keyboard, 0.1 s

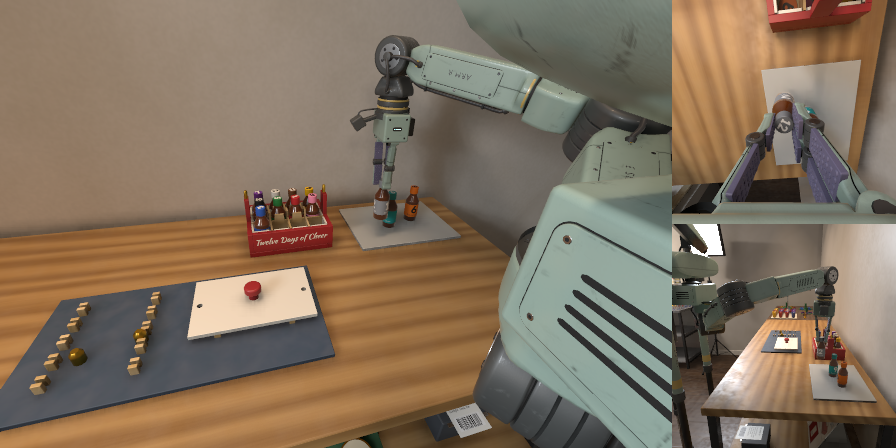R 119 256 659, 1 100 0, -17 1 99, 20. Base. Camera 418, 2 50 87, 100 -3 0

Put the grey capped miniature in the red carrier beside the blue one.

> a22 r5 s4 x10
